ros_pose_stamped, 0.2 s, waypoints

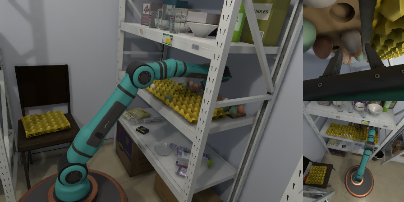R 401 -823 961, 68 19 -71, -27 96 0, 50. Base. Camera -827 -140 1410, 89 -24 -39, -22 -97 10
pose: {position: {x: 0.4012, y: -0.8226, z: 0.9610}, orientation: {x: -0.126, y: 0.916, z: 0.053, w: 0.378}}
gripper: {position: 0.0498}
base: {forward: 0.0000, left: 0.0000, turn_left: 0.000}

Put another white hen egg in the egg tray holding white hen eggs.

pose: {position: {x: 0.4003, y: -0.8224, z: 0.9481}, orientation: {x: -0.124, y: 0.916, z: 0.051, w: 0.379}}
gripper: {position: 0.0408}
base: {forward: -0.0002, left: 0.0000, turn_left: 0.000}
